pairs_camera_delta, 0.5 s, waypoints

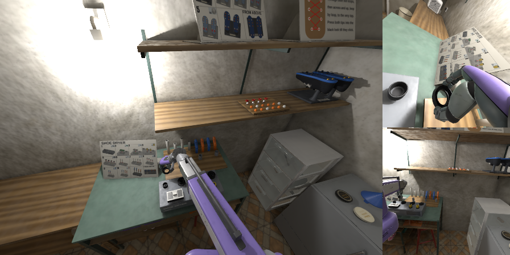R -181 302 913, 0 79 61, -94 -21 26, 53, tips 15 12 123, 24 79 123, 7 80 123, -8 31 77, -18 32 68. Base. Camera 922, 0 -80 -60

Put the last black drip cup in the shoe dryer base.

position x=+6 y=+54 z=-75 rotation rx=-0.9 ry=-10.2 rz=-7.7 grip=-3 thumb thumb_x=+0 thumb_y=+2 thumb_z=+0 index index_x=+0 index_y=-1 index_z=+0 middle middle_x=+0 middle_y=-2 middle_z=-1 ring ring_x=+0 ring_y=+0 ring_z=-1 little little_x=+0 little_y=+0 little_z=+0 | base forward=+0 left=+0 turn_left=+0.0
